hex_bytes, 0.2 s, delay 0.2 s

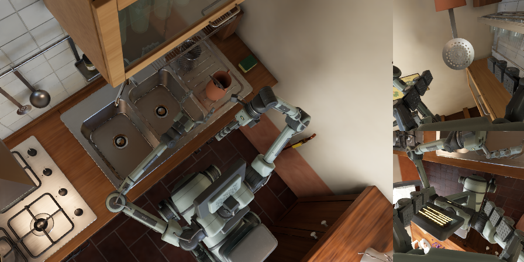R 322 1135 294, -37 88 -31, 71 48 52, 116. L 257 1272 480, 61 -22 76, -77 4 63, 116. Camera 1548, 17 95 25, 98 -18 0

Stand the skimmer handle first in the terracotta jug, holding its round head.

8007FF8008008008000008028007F8800800800000
